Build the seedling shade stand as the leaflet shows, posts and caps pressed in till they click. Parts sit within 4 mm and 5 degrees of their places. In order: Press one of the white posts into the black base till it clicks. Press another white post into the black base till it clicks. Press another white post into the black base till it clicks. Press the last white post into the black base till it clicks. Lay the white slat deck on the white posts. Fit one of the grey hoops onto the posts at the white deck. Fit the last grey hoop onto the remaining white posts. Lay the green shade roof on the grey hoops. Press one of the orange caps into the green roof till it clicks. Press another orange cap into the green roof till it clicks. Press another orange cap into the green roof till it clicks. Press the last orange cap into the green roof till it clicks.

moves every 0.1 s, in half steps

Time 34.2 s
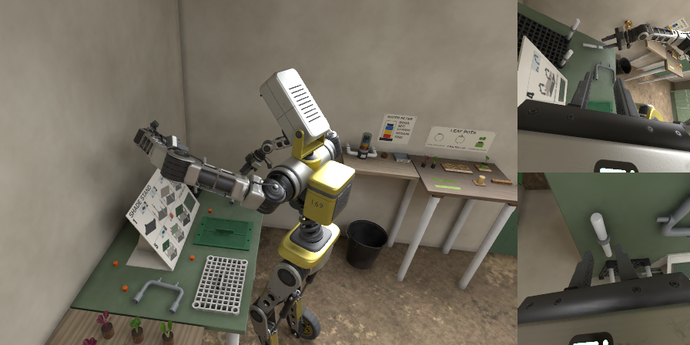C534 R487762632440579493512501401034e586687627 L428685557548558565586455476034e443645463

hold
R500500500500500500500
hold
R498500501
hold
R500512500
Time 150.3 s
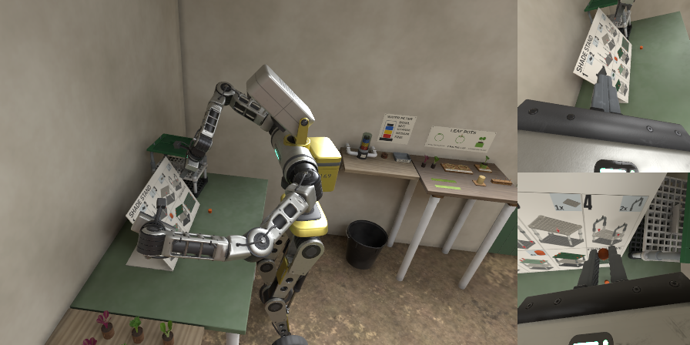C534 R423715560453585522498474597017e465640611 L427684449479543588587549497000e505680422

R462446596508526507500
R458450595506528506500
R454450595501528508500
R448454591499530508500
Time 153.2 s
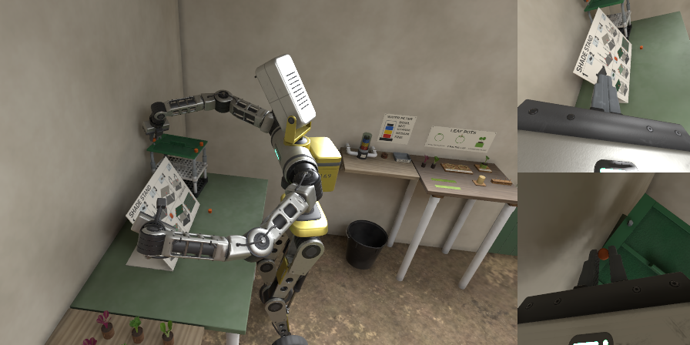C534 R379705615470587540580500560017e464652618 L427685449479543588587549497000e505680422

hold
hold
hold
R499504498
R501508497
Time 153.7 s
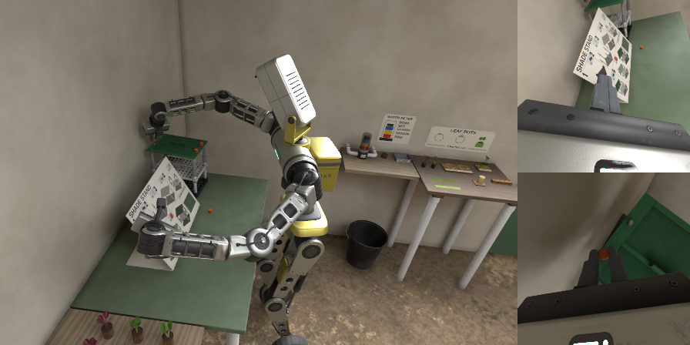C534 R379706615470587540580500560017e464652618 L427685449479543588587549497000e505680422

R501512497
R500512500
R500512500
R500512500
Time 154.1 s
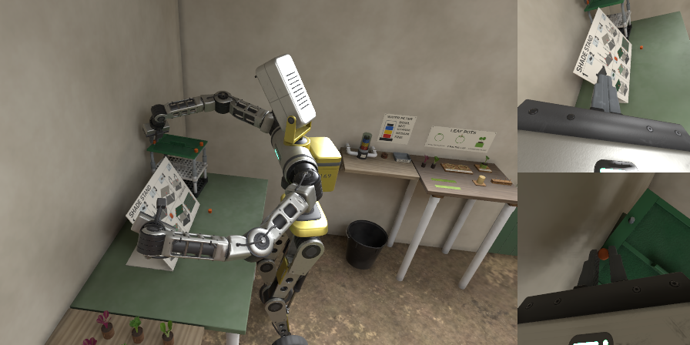C534 R379708615470587540580500560017e463653618 L427685449479543588587549497000e505680422

R500510500
R500510500500500500510
hold
hold
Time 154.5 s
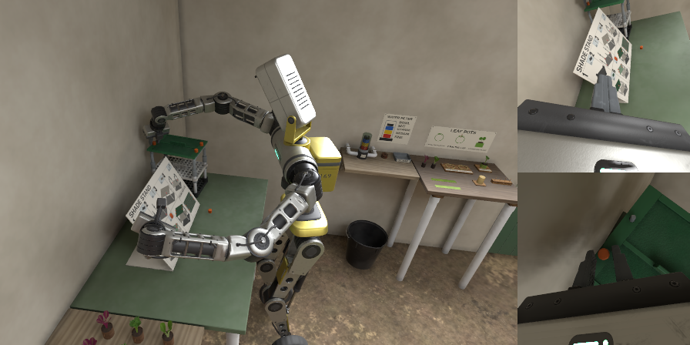C534 R379710615470587540580500560027e463654618 L427685449479543588587549497000e505680422

hold
R500496500
R496482505
R492470510e498484489
R495478508
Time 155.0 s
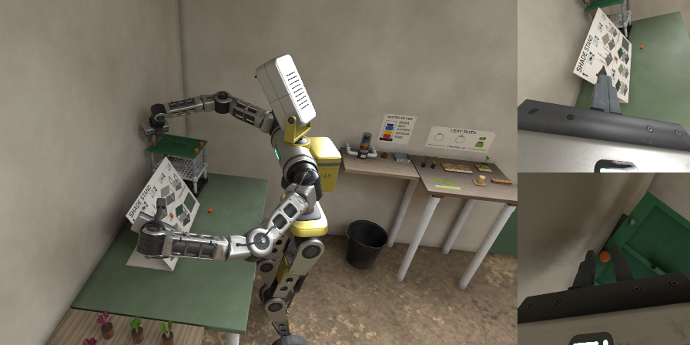C534 R379706616470587540580500560027e463653617 L427685449479543588587549497000e505680422

R499494503
hold
R498502501
R500500500500500500473
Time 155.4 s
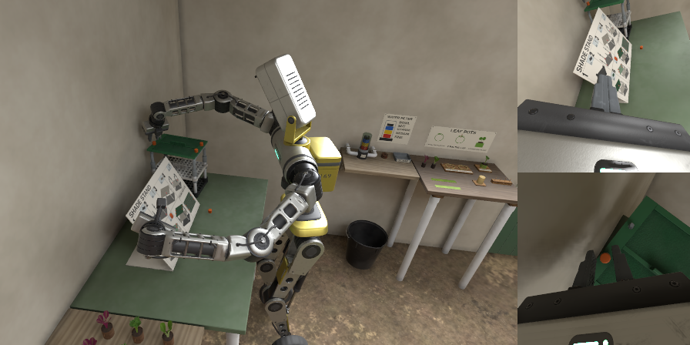C534 R378706616470587540580500560027e463652617 L427685449479543588587549497000e505680422

R499500498
hold
hold
R500506500
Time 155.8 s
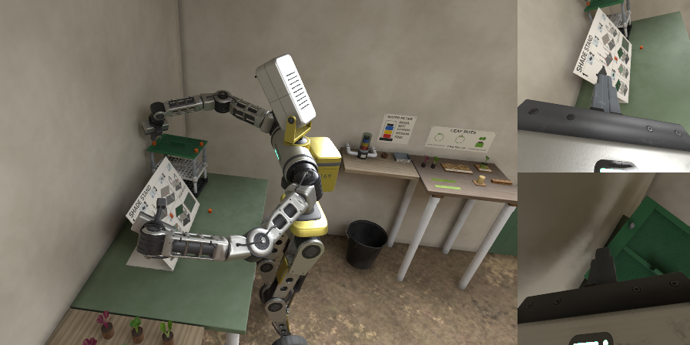C534 R378706616470587540580500560000e463652617 L427685449479543588587549497000e505680422

R501516502
R499524503
R499530506
R497542507
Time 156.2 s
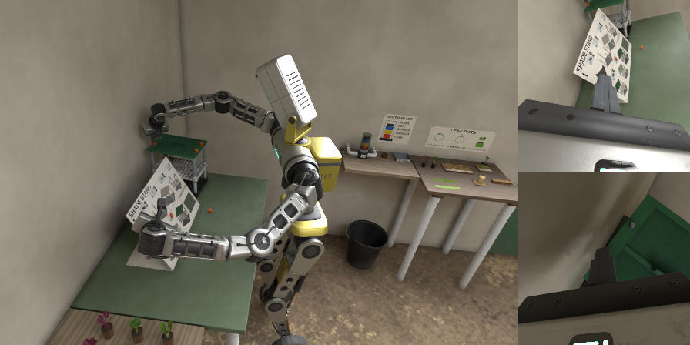C534 R378707616468586540580501560000e463653617 L427684449479543588587549497000e505680422

R496550509
R496554509
hold
R499554510
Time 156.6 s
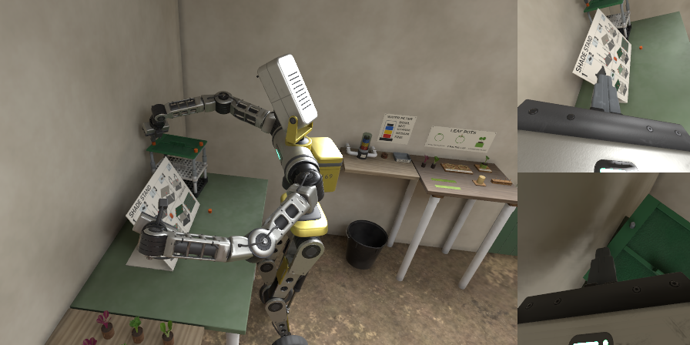C534 R378707616467585540580502560000e463654617 L428684449479543588587549497000e505680422

hold
hold
R500538507500500496500
R500524504
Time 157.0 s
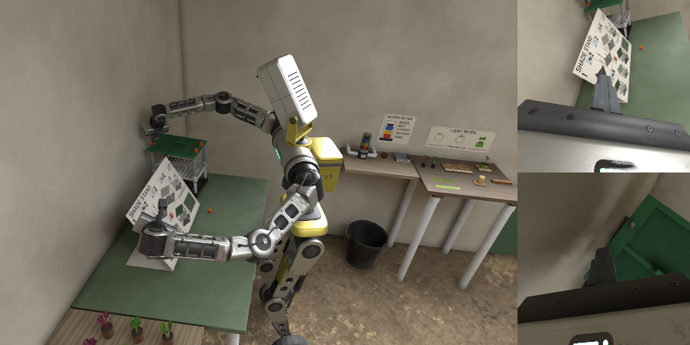C534 R378707616467585541580502560000e463653618 L428684449479543588587549497000e505681422

R499510503499500498500
R500496500500502500538
R505472497499506498500
R517450489497510499500
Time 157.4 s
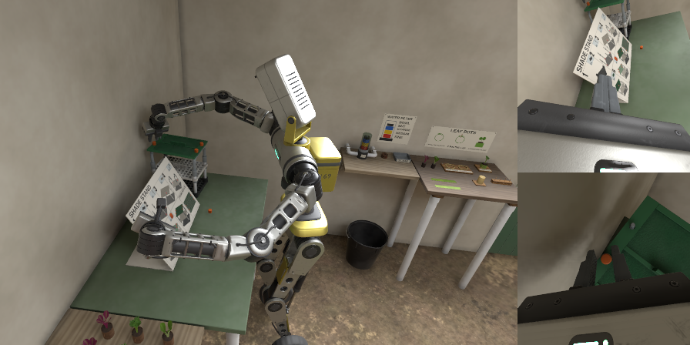C534 R378705616468585541581502559038e464652618 L427685449479543588587549497000e505681422

R543442468495516496500e512458500
R568454450493524493500
R581474434494524490500
R587496428492520488500
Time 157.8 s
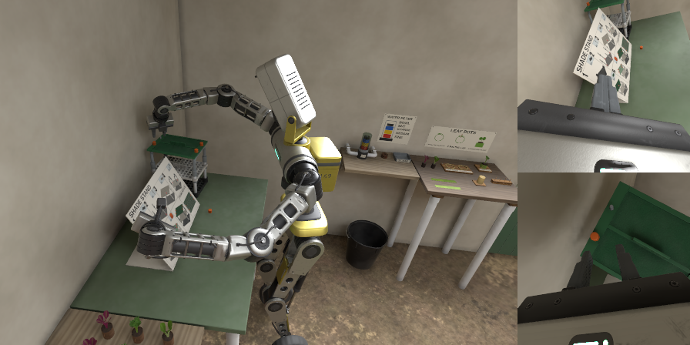C534 R391695606477588541588501547038e466644619 L427684449479543588587549497000e505680422

R588514430491516489500
R586524431492516491500e506490506
R586534431495514492500e502494499
R585540432496512490500e498502497
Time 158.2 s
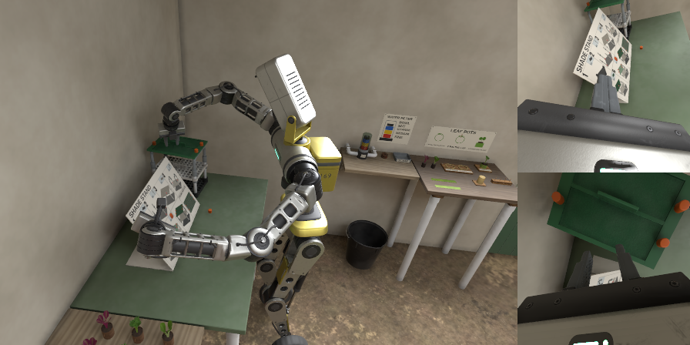C534 R409700591487591539593497536038e468642620 L427684449479543588587549497000e505680422

R582550436497512492500e494508494
R578556441497510495500e492510491
R576564445498510497500e489514486
R573570451501510497500e485520481
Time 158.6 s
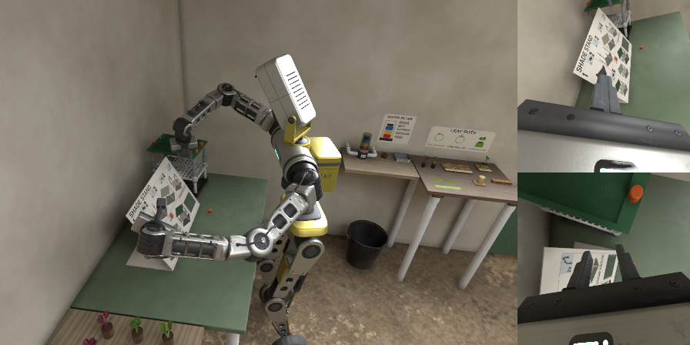C534 R426711579494592538595495529038e466644618 L427685449479543588587549497000e505680422

R568576457502510499500e481524474
R562582463503510501500e479530466
R556588469507510503500
R552592474508510505500
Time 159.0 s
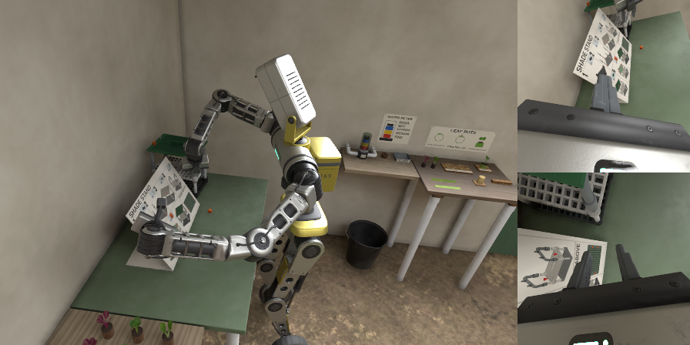C534 R440729571496591542597494522038e462650611 L427685449479543588587549497000e505680422

R545594478507510507500
R541598483507512507500
R538600485509512506500e483558447
R534598486508510505500e488558444
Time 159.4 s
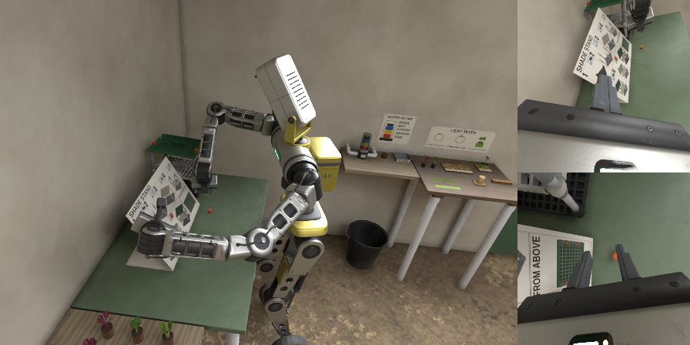C534 R449749567495588548599498513038e457662601 L427684449479543588587549497000e505680422

R527580487505508504500
R520558490
R510528494499502503500
R504510500
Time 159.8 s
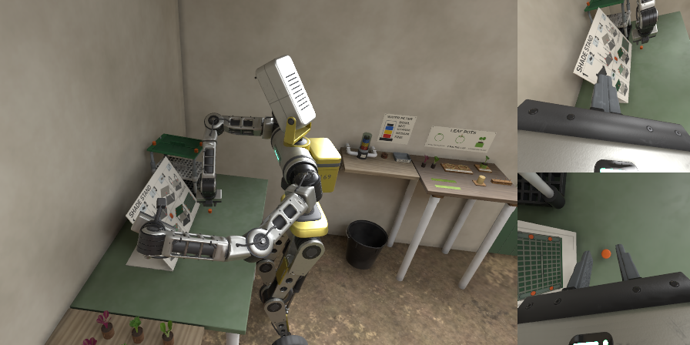C534 R453762564495587550600500509038e456671594 L427684449479543588587549497000e504681422

hold
hold
R500520500e502524506
R500540500e503544505
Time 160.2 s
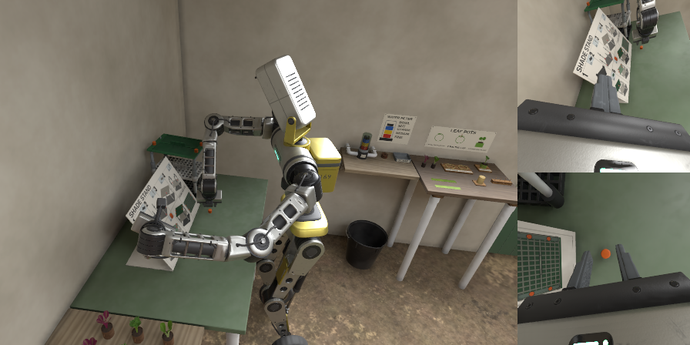C534 R454764564495587550600501510038e457673595 L427684449479543588587549497000e504681422

R498546501e504546500
R498536501e503532493
R500518500500500500500e501514494
hold
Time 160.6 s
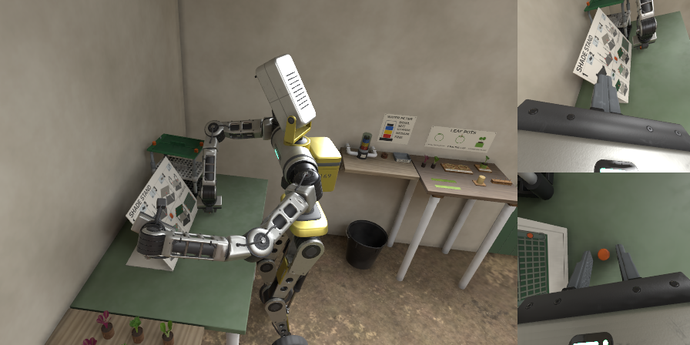C534 R454771565495586550600500509038e457680594 L427685449479543588587549497000e505681422

hold
R500500500500500500462
hold
hold
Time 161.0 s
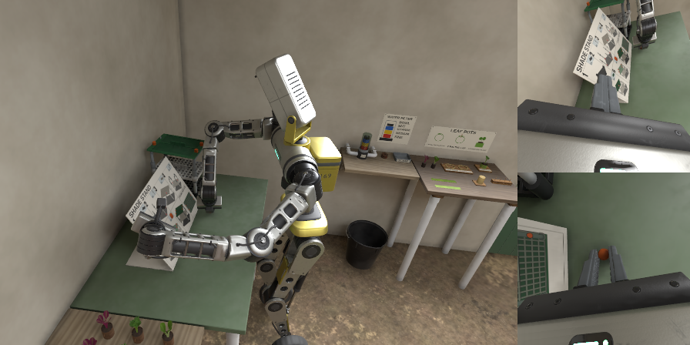C534 R454771565495586550600500509017e457680594 L427685449479543588587549497000e505680422

hold
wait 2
R498474501
R495444503499496498500
R484416508497494499500
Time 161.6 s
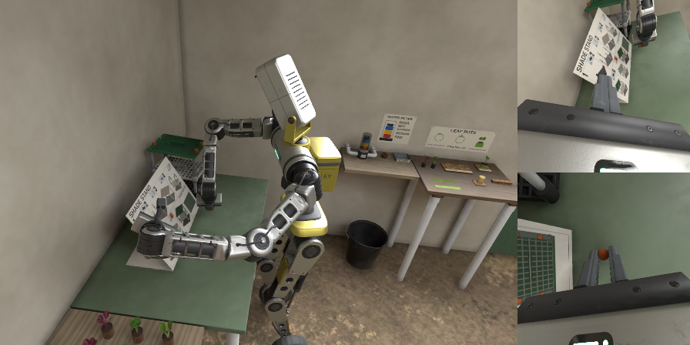C534 R453766565495587550599500510017e457676596 L427685449479543588587549497000e505680422

R474402512497492499500
R468396513496490498500e507424541
R463398512496488498500
R456400513496488498500
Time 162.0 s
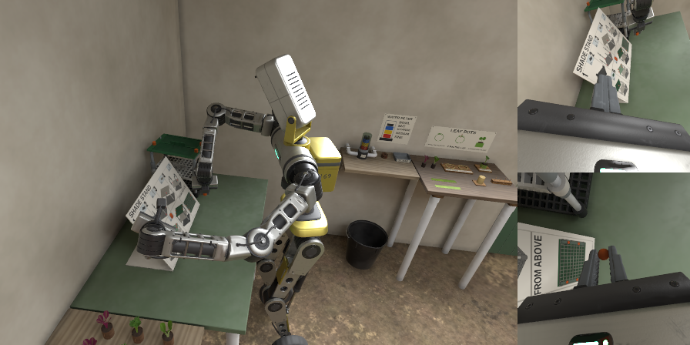C534 R446744567492588546598500518017e458661605 L427685449479543588587549497000e505681422

R451404517493486497500
R446408520493486497500
R441410523494484499500
R438414530494482502500e524458537
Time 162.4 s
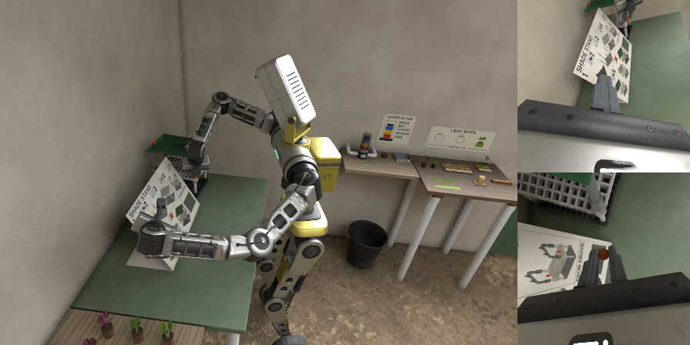C534 R435724571489591541596499528017e462651614 L427684449479543588587549497000e505681422

R435420536494480502500
R433428547497480502500
R431434556499478503500
R431442563500478504500
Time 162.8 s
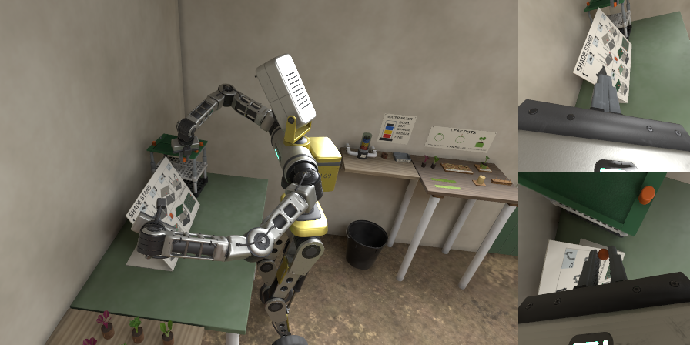C534 R421708581482592536591501542017e468645622 L427685449479543588587549497000e505680422

R431450570503478505500
R431460577505480504500e520492528
R433468581505482504500
R436476586505488504500
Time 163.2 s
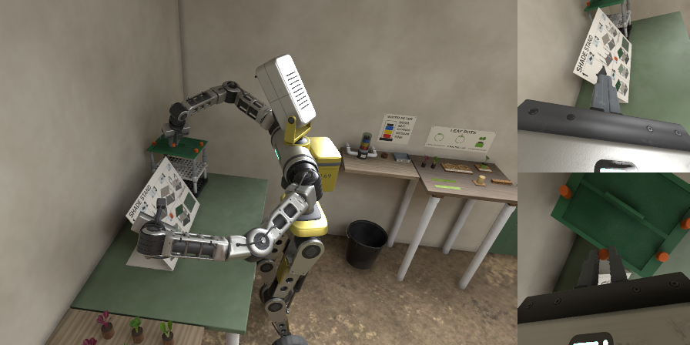C534 R406699597475590535583502555017e472644629 L427685449479543588587549497000e505680422

R438484592507492503500
R439494594507496503500
R440502592507496503500e498510504
R442516591508496502500
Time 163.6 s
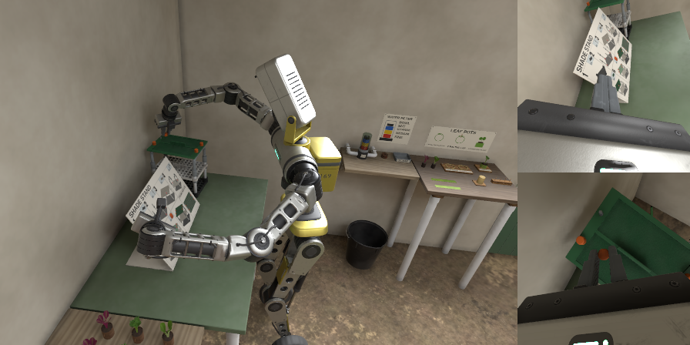C534 R393697617472588537581501559017e472647631 L427684449479543588587549497000e505680422

R446528586508496502500
R458538565507498503500
R471536540
R486522516
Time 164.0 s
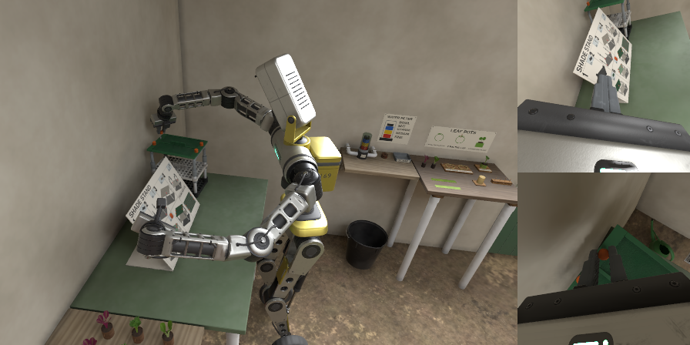C534 R384704631470586540580500560017e470652630 L427685449479543588587549497000e505680422

R497508502
hold
hold
R499506498
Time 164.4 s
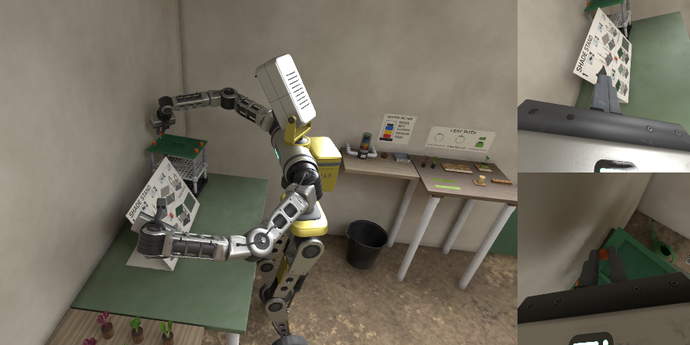C534 R383705632470586540580500560017e469653630 L427685449479543588587549497000e505680422

R499512498
R499516498
R502516499
R500514500
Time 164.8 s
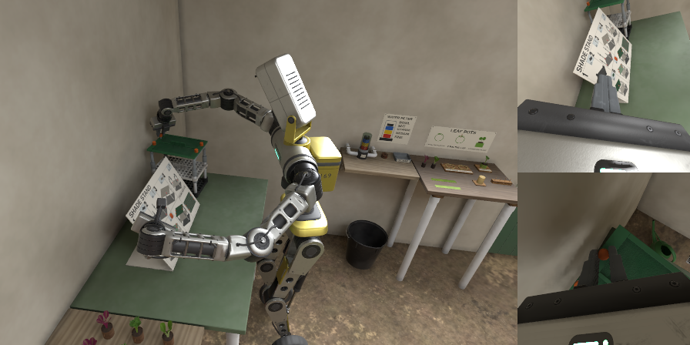C534 R383707632470586540580500560017e469654630 L427685449479543588587549497000e505680422

R500512500
R500510500
R500510500
hold
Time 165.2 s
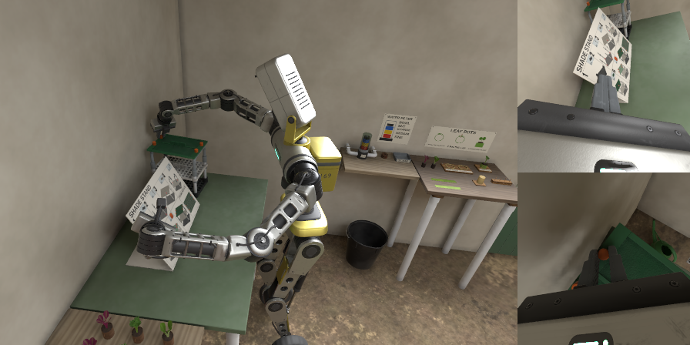C534 R383710632470586540580500560017e469655630 L427685449479543588587549497000e505680422

hold
R500502500
hold
R500502500500498500510
hold
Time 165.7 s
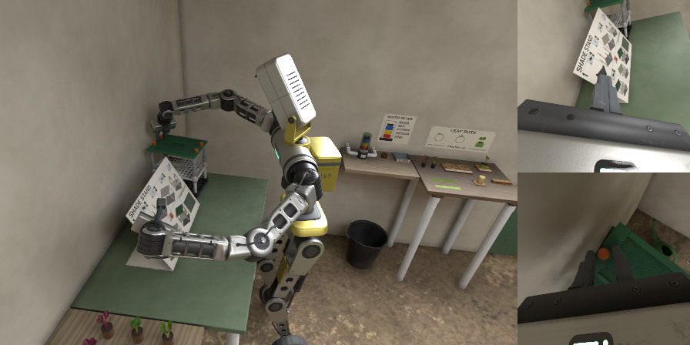C534 R383710631469586540579500561027e469655630 L427685449479543588587549497000e505680422

hold
hold
R500496500
R496482505
R494468509
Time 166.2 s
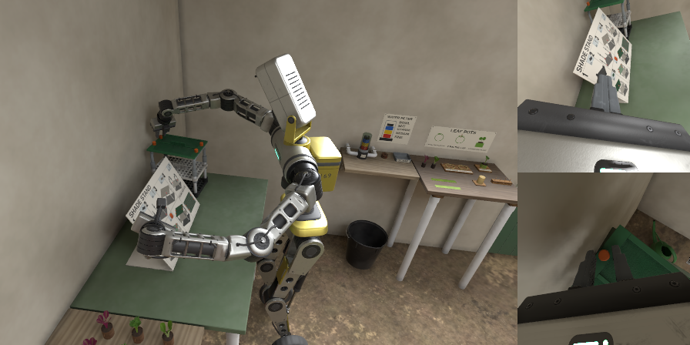C534 R383708632469586540580500561027e469655630 L427685449479543588587549497000e505680422

R494476506
hold
hold
R500502500
R500500500500500500473
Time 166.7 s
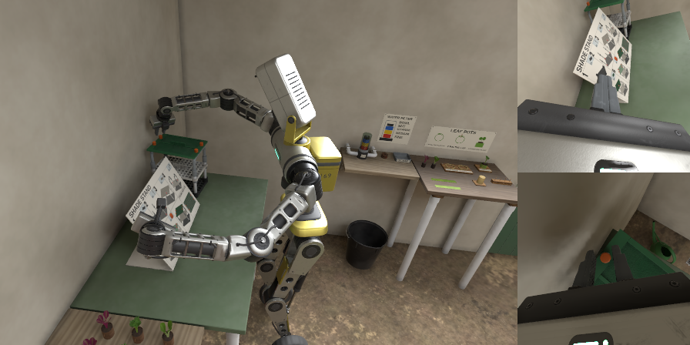C534 R382706633469586540579500561027e469654629 L427685449479543588587549497000e505680422

hold
R500500500
hold
R500506500
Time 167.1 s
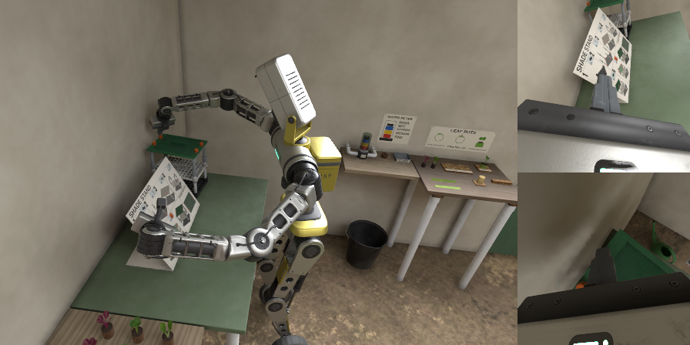C534 R382706633469586540579500561000e469654629 L427685449479543588587549497000e505680422

R499516503
R498524504e499504498
R499530506
R500540507
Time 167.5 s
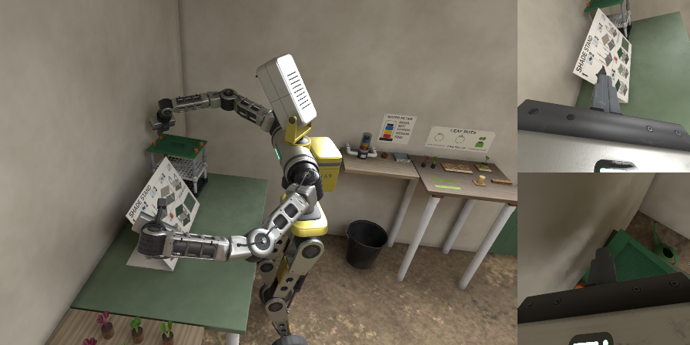C534 R382707633468586540579501561000e469654629 L427684449479543588587549497000e505680422

R499548510
R499554510
hold
hold
R500538507498500494500
